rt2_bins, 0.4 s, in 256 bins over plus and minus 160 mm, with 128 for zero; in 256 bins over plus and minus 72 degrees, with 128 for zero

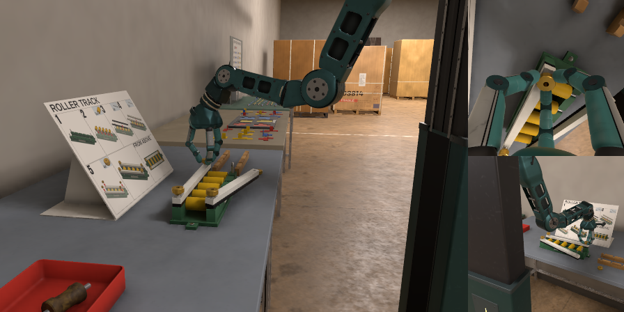R 500 -184 79, 0 0 -100, -99 16 0, 22, tips 0 -19 152, 17 10 152, -17 10 152. Base. Camera 346 901 349, 7 -97 -23, -100 -7 0

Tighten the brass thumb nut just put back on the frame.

0 128 128 128 128 128 127 241 128 124 130 133 131 131 123 131 131 128 128 128
